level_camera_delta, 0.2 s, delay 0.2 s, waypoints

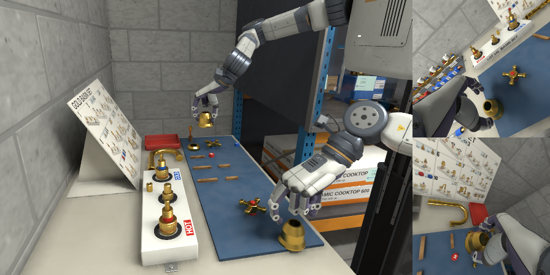R 2 263 912, 1 100 1, -88 0 47, 40, tips 15 18 124, 24 73 125, 7 73 125, -10 43 56, -22 42 51. L 192 335 460, 0 100 0, 98 0 21, 64, tips 15 -7 125, 24 -86 126, 7 -86 125, -10 -41 66, -21 -39 60. Base. Camera 416, 1 35 94, 100 -2 0

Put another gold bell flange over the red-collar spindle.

R466491437500462500486t501522495i499489498m500489497r500500500l501500500 L500500500500500500501t500500500i500500500m500500500r500500500l501500499 B500500500
